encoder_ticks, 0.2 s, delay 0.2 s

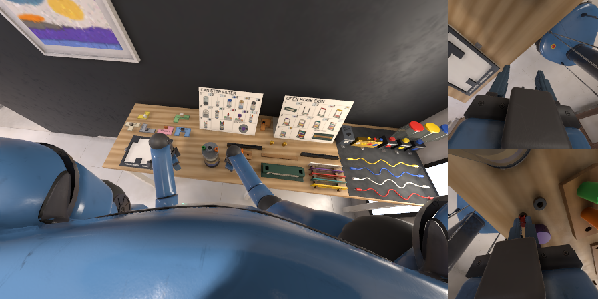R joints -32 12 67 0 -79 -36, 434 3 38, 0 0 -100, 93 -37 0, 12. L joints 18 -8 120 0 -112 -69, 362 306 201, 0 0 -100, -78 -62 0, 56. Torso joints 791. Base. Camera 93 8 947, 46 6 -89, 13 -99 0
1687,2183,2813,2049,1148,1633,12,2250,1960,3408,2049,775,1259,56,791,0,0,2048

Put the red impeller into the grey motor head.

1681,2169,2897,2049,1079,1640,9,2250,1960,3409,2049,775,1259,56,791,0,0,2048
